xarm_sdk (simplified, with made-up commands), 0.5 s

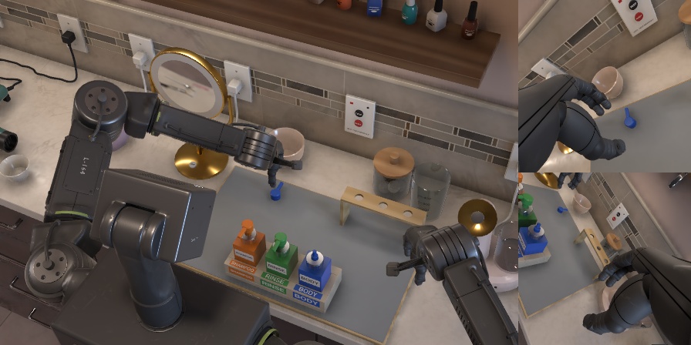R 393 -271 1134, 0 0 -100, 87 50 1, 46, tips 12 10 104, 20 68 105, 5 69 106, -8 34 55, -18 33 50. L 568 91 1023, 0 -2 -100, -95 -32 0, 42, tips 13 -12 104, 20 -67 105, 6 -66 106, -8 -33 56, -18 -33 50. Base. Camera -331 -415 2192, 57 34 -75, 46 -89 -6
right.set_servo_cartesian([392.8, -271.3, 1134.2, 179.7, -0.1, 119.8])
right.set_gripper_position(489)
right.move_thumb(12.2, 9.8, 104.5)
right.move_index(19.8, 68.5, 105.2)
right.move_middle(5.3, 69.0, 105.7)
right.move_ring(-8.2, 33.6, 55.4)
right.move_little(-17.9, 32.6, 50.0)
left.set_servo_cartesian([568.0, 90.7, 1023.3, 179.8, -1.0, -71.5])
left.set_gripper_position(441)
left.move_thumb(12.6, -12.1, 104.4)
left.move_index(19.8, -66.7, 105.0)
left.move_middle(5.6, -66.3, 105.5)
left.move_ring(-8.4, -33.3, 55.8)
left.move_little(-18.3, -32.6, 49.5)
base.move(0.0, 0.0, 0.0)

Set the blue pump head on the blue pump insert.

right.set_servo_cartesian([392.8, -271.5, 1134.3, 179.7, -0.2, 119.8])
right.set_gripper_position(486)
right.move_thumb(12.3, 9.5, 104.5)
right.move_index(20.3, 68.6, 105.3)
right.move_middle(5.3, 69.3, 105.7)
right.move_little(-17.7, 32.7, 50.1)
left.set_servo_cartesian([598.1, 108.8, 994.9, 179.7, -0.2, -47.4])
left.set_gripper_position(444)
left.move_thumb(12.7, -11.9, 104.4)
left.move_index(19.8, -66.2, 105.1)
left.move_middle(5.5, -66.4, 105.5)
left.move_ring(-8.4, -33.4, 56.1)
left.move_little(-17.8, -32.8, 49.4)
base.move(0.0, -0.1, 0.0)
